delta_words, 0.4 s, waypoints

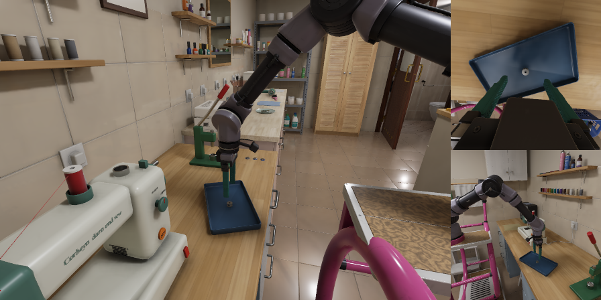R 8 417 690, 0 100 0, 26 0 97, 80. Camera 499, -1 37 93, 100 2 0

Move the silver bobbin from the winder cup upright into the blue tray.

R right 1 up 51 tipaway 0
